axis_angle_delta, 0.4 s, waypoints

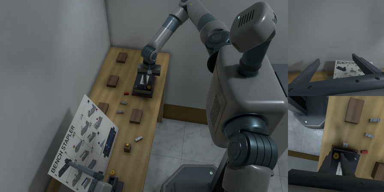R 366 -463 74, 0 0 -100, 99 -12 0, 31. L 641 280 387, 82 -49 -30, -35 -83 43, 128. Base. Camera 369 611 1203, 2 -66 -75, -100 -2 -1

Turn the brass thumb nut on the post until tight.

right position: 0.1 0.0 0.0; rotation: 0.00 0.00 1.00 59.1
left position: 0.0 0.0 0.0
base: 0.0 0.0 0.0
